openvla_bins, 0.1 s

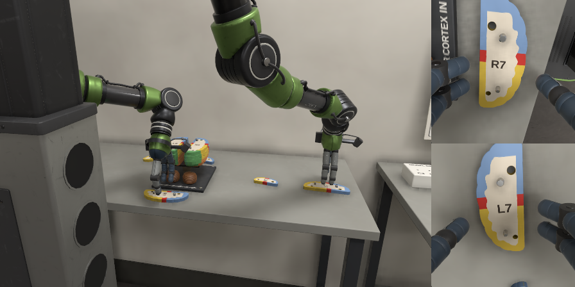R 346 96 977, 0 95 31, -28 30 -91, 64, tips 0 -41 146, 12 40 147, -12 40 147. L -155 116 920, 0 94 33, -17 32 -93, 62, tips 0 40 145, 12 -39 146, -12 -39 147. Base. Camera 452, 0 -95 -32

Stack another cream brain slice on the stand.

128 128 128 128 128 128 131 128 128 128 128 128 128 128 128 128 128 134 130 128 128 128 125 128 128 128 128 128 128 128 128 128 128 128 128
